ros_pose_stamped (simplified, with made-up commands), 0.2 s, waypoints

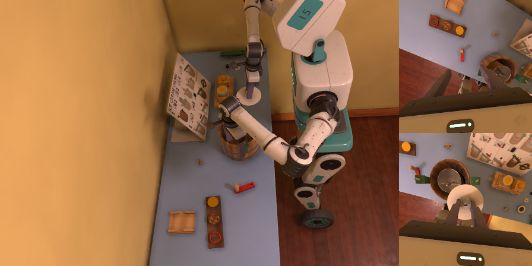R 342 -15 307, 14 0 -99, 12 -99 1, 31. L 400 300 336, 0 0 -100, 54 -84 0, 90. Base. Camera 291 1143 1590, 17 -58 -79, -98 -6 -16
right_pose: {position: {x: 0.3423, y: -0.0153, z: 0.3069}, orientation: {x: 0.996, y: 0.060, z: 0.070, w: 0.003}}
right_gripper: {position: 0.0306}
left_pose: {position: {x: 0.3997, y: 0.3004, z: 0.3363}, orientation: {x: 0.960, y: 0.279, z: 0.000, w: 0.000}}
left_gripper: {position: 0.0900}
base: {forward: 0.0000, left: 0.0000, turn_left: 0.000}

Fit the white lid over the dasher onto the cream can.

right_pose: {position: {x: 0.3211, y: 0.0241, z: 0.2849}, orientation: {x: 0.995, y: 0.075, z: 0.068, w: -0.007}}
right_gripper: {position: 0.0119}
left_pose: {position: {x: 0.3996, y: 0.3004, z: 0.3364}, orientation: {x: 0.960, y: 0.279, z: 0.000, w: 0.001}}
